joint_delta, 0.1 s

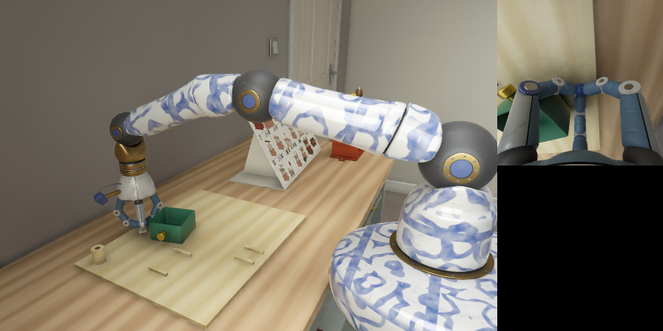R joints -7 70 -2 42 2 68 46, 699 66 18, 0 -1 -100, 76 -65 1, 11, tips 0 -14 132, 12 7 132, -11 7 132. Torso joints 580. Base. Camera 82 624 475, 46 -82 -35, -88 -48 -2

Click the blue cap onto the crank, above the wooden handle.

R499482500504500514501489t500507495i490494493m510494493 B500500500
